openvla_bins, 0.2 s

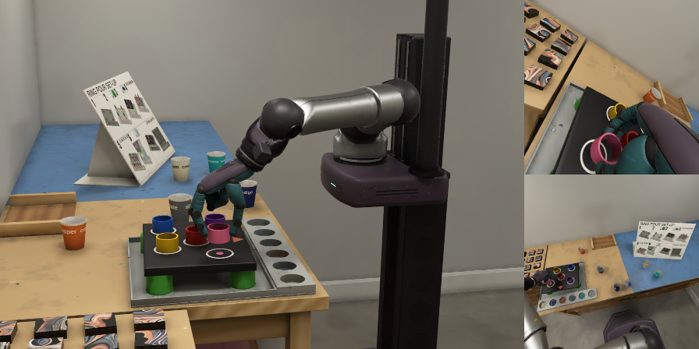R -81 101 1392, -1 97 26, -100 -3 7, 35, tips 15 21 124, 24 71 126, 6 71 125, -10 42 56, -22 42 51. Base. Camera 1399, 1 -97 -25

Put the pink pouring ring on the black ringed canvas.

128 128 128 128 128 128 54 128 128 128 128 128 128 128 128 128 128 128 128 128 128 128 128 128 128
